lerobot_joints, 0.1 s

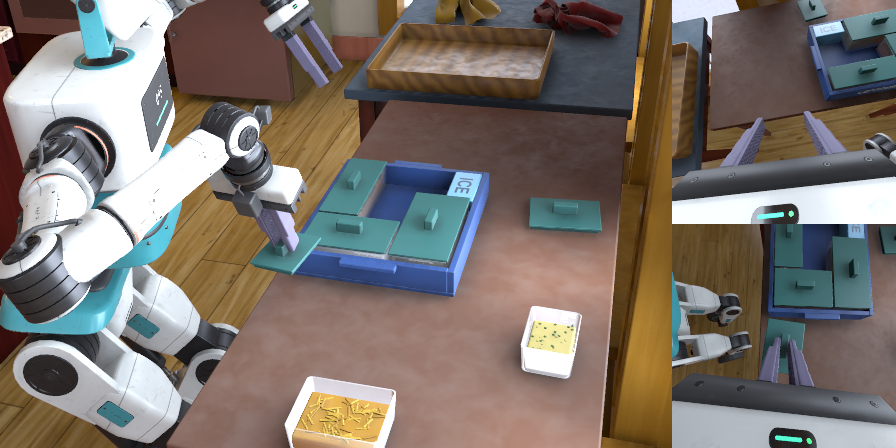R joints 111 80 -90 128 -68 81 -15, 363 -239 136, 17 37 -92, 91 -41 0, 14. L joints 64 93 -40 127 -83 76 17, 426 345 172, 52 -20 -83, -35 -94 1, 73. Torso joints 247. Base. Camera 496 -1321 839, -4 85 -53, 100 1 -6
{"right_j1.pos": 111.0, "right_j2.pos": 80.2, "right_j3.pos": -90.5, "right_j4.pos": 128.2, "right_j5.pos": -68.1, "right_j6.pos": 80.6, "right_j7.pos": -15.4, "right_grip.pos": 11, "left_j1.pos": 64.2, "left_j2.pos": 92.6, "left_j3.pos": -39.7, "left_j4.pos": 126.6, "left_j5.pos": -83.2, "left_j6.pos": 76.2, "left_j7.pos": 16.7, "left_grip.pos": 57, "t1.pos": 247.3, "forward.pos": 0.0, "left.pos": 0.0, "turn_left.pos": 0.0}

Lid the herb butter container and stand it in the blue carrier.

{"right_j1.pos": 110.8, "right_j2.pos": 80.0, "right_j3.pos": -90.6, "right_j4.pos": 127.9, "right_j5.pos": -68.2, "right_j6.pos": 80.5, "right_j7.pos": -15.6, "right_grip.pos": 0, "left_j1.pos": 64.1, "left_j2.pos": 92.1, "left_j3.pos": -39.8, "left_j4.pos": 126.4, "left_j5.pos": -83.5, "left_j6.pos": 76.4, "left_j7.pos": 16.7, "left_grip.pos": 57, "t1.pos": 247.3, "forward.pos": 4.7, "left.pos": 0.0, "turn_left.pos": 0.0}
